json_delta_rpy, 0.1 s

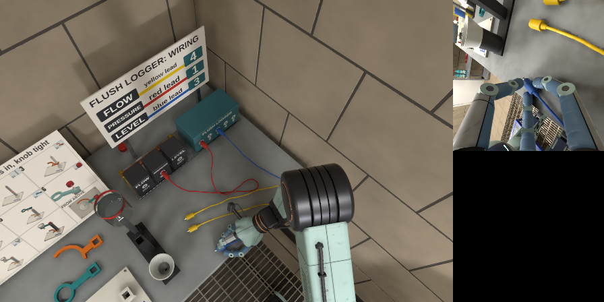R 344 -58 18, 30 71 -64, -25 -59 -77, 19, tips 0 -18 146, 16 7 146, -16 7 146. Base. Camera 200 61 995, 34 -33 -88, -72 -70 -1

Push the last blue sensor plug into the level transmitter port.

{"arm": {"position": {"x": -0.2, "y": -0.6, "z": 0.1}, "grip": 0.08, "thumb": {"thumb_x": 0.0, "thumb_y": 3.5, "thumb_z": 0.0}, "index": {"index_x": -2.4, "index_y": -1.8, "index_z": -0.5}, "middle": {"middle_x": 3.1, "middle_y": -2.1, "middle_z": -0.4}}}
